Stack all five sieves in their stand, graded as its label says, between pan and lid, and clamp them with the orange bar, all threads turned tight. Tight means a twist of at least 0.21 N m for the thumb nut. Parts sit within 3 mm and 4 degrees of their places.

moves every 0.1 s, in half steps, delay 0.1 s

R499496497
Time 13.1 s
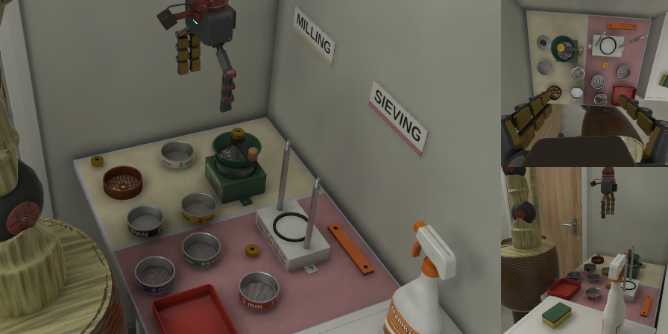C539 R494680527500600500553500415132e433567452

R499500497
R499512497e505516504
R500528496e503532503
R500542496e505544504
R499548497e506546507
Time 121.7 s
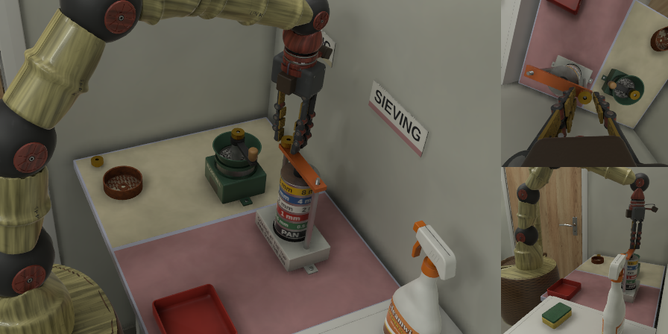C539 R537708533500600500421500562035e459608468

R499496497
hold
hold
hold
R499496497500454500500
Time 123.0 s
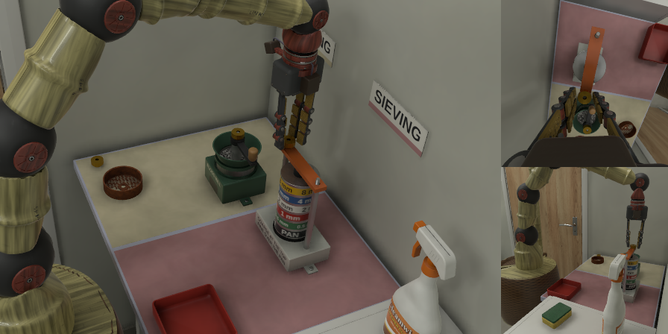C539 R537708533500600500431500428035e459608469

R499496497500386500500
R499496497502384501500
R499498497502384501500
R500498496500384500500
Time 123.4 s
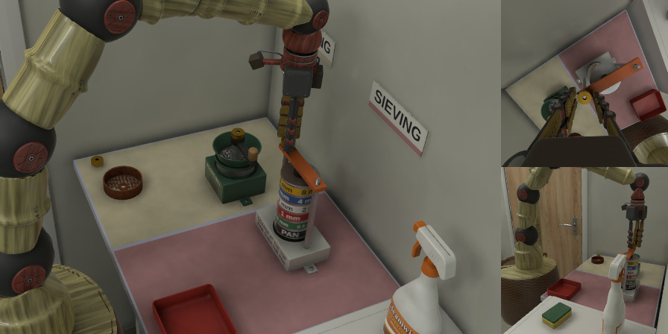C539 R537708533500600500507500400035e459608469

R499496497500384500500
R499496497500384500500
R499496497502384501500
R499498497502384501500
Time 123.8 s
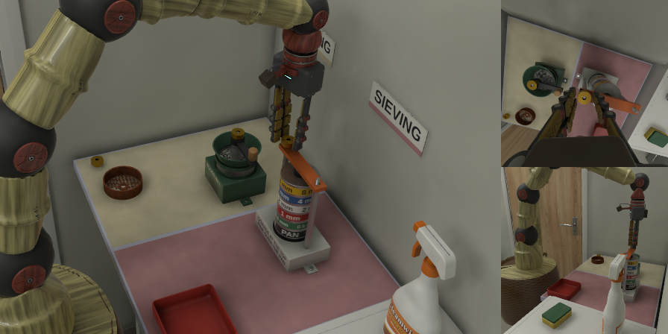C539 R537708533500600500579500438035e459608469

R500496496500386500500
R499496497500386500500
R499496497500384500500
R499498497502384501500
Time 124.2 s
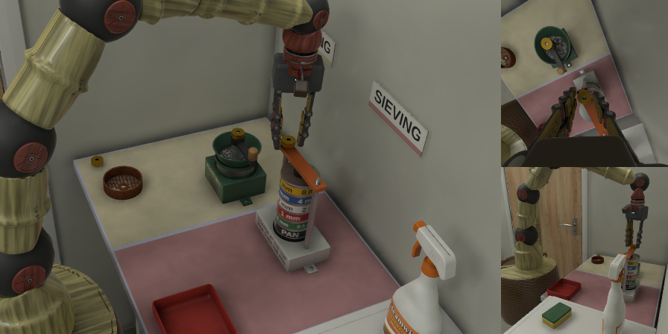C539 R537708533500600500599500517035e459608469

R499498497502384501500
R499496497502384501500
R499496497501384498500
R499496497501384498500
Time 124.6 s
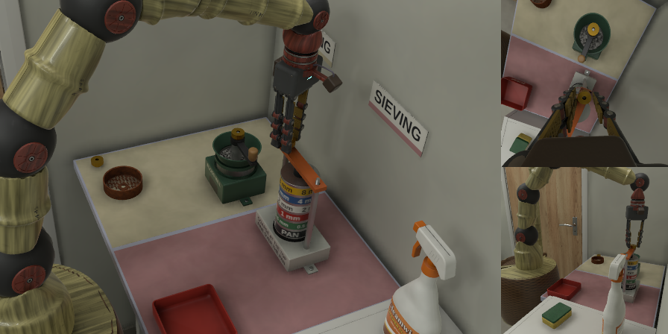C539 R537708533499600500553500585035e459608469

R499496497500384500480
R500496496500384500500
R500498496502392501500
R499498497502432501500
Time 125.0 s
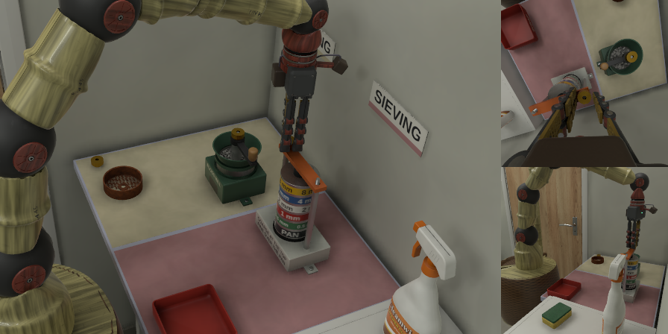C539 R537708533500600500473500596035e459608469

R499496497500474500500
hold
hold
hold
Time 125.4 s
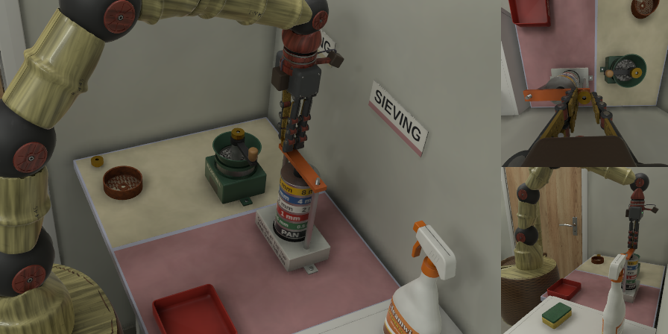C539 R537708533500600500454500589027e459608468

hold
R500496496500546500500
R500496496500592500500
R500496496500614500500
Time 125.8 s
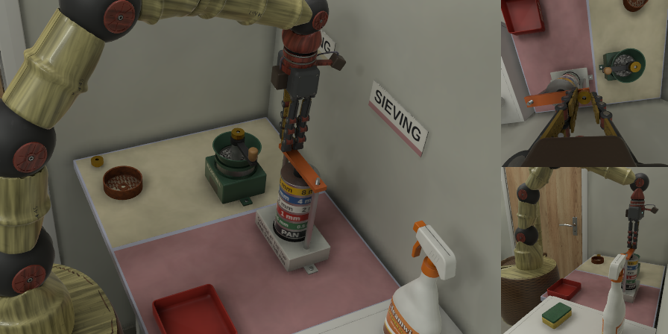C539 R537708533500600500473500596027e459608468

R500496496500616500500
R500496496500618500500
R500496496500618500500
R499496497498618499500
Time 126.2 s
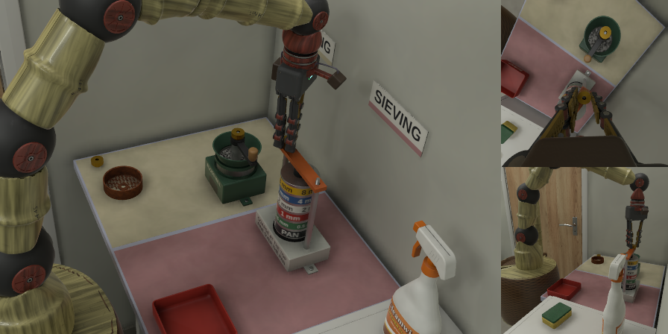C539 R537708533500600501553500585027e459608468

R499496497498616499500
R499496497500616500500
R499496497500616500500
R499496497500616500500
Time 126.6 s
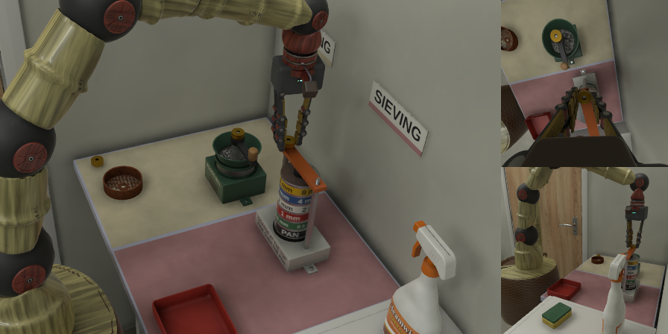C539 R537708533500600500599500517027e459608468

R499496497500614500500
R499496497500614500500
R499496497500616500500
R499496497500616500500
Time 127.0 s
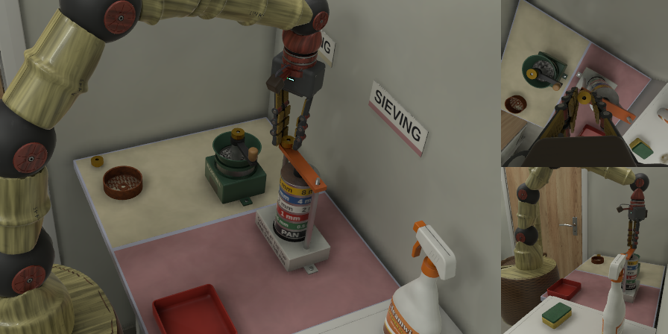C539 R537708533500600500579500438027e459608468

R499496497500616500500
R499496497500616500500
R499496497500614500500
R499496497500604500500
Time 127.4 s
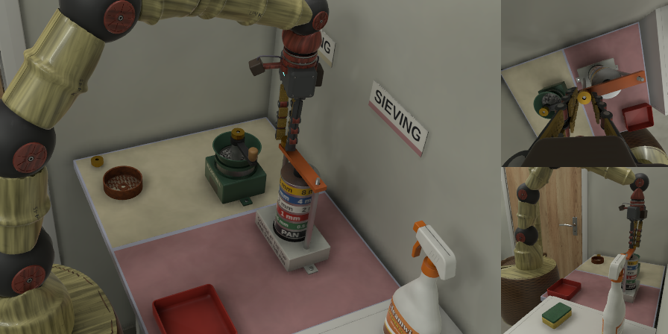C539 R537708533500600500508500400028e459608468

R499496497500590500500
R499496497500568500500
R499496497500548500500
R499496497501526498500
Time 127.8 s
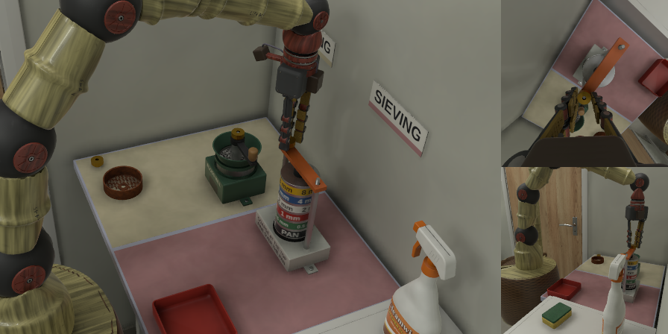C539 R537708533499600500453500412027e459608469

hold
R501496498500504500500
hold
hold
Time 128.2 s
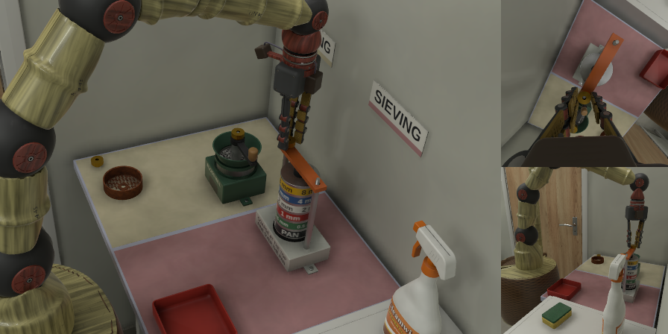C539 R536708533500600500446500416027e459608469

R501496498500500500513
hold
hold
hold
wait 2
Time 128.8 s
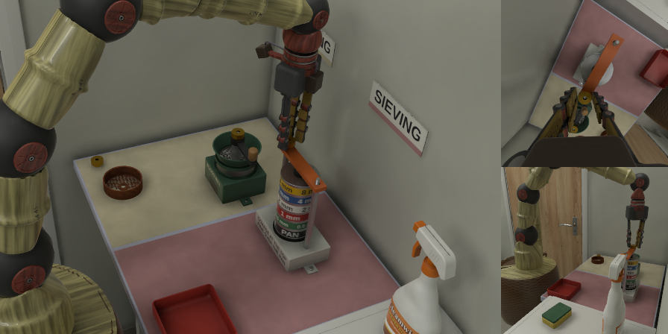C539 R537708533500600500446500416036e459608469

hold
hold
hold
hold
R500478496
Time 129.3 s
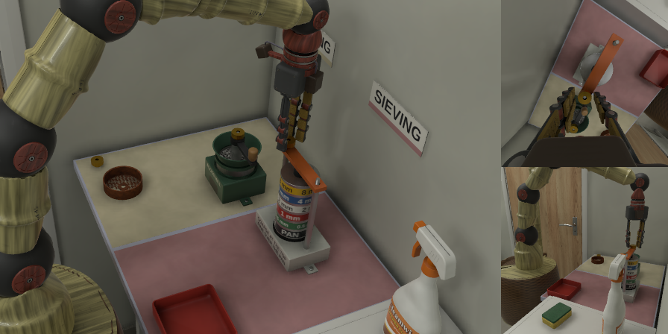C539 R537708533500600500446500416040e459608469

R494460498500500500508
R476450505501496498500
R453460512502490501500
R436482518502478501500
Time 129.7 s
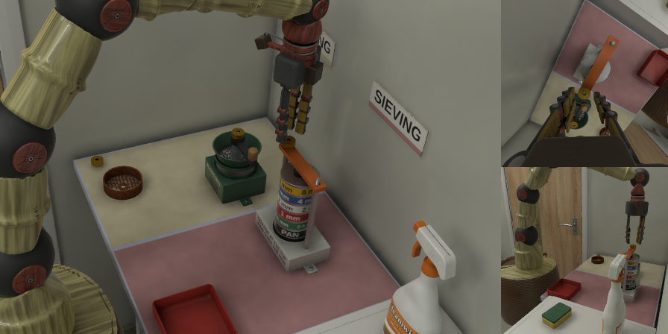C539 R535702534500600500447500415040e456606467

R430506522502466501500
R431520523502460501500
R437524521502460501500
R440524518504460502500
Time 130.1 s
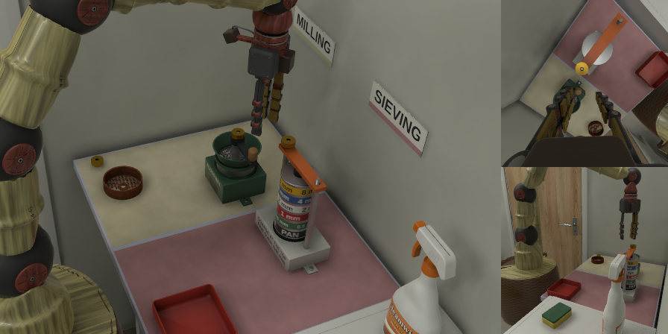C539 R521702539500600501466501406048e449604466

R443522517504460502500
R445522516504460502500
R445520517504460502500
R447520516504460500500
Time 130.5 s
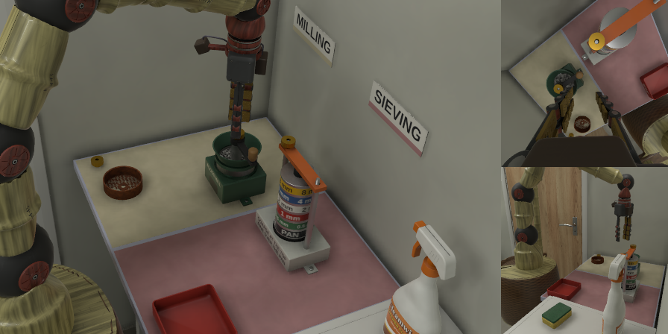C539 R509708543499600503495503400048e445604465

R448520515503462499500
R448520515503462499500
R450518515504460502500
R450518515504460502500
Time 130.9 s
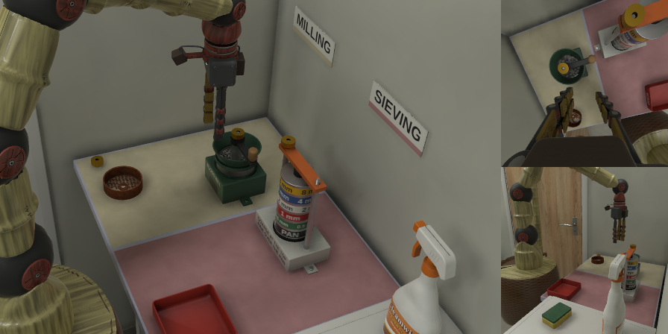C539 R498713547499600504524504403048e441603465

R452520514504460500500
R451518513503460499500
R451518513503460499500
R451518513504460500500
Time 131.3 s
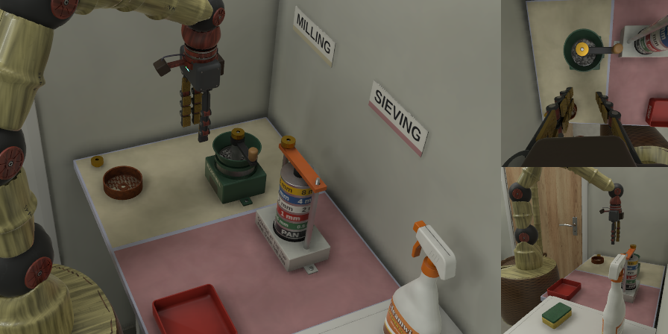C539 R487717550498600505551506414048e439604465

R452518514504460500500
R452518514504460500500
R452518516505462498500
R450518515505462498500
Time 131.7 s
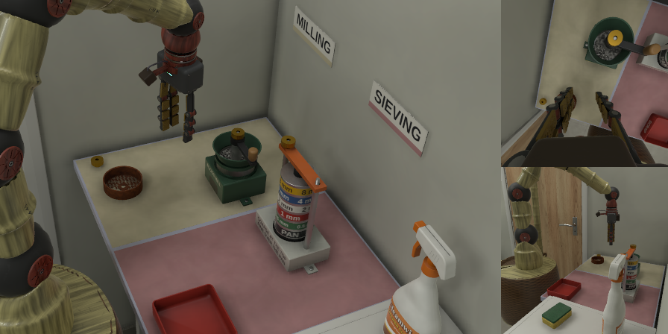C539 R477722554497600507574507433048e436604466

R451518513503460497500
R451520513503460499500
R450520515504460500500
R450518515505460498500
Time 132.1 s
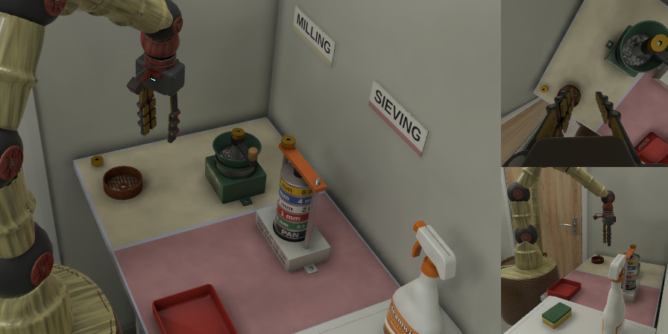C539 R467727558497600508590506457048e434605467

R448518515505460498500
R445520516503460497500
R445522517503462497500
R444522519505462498500
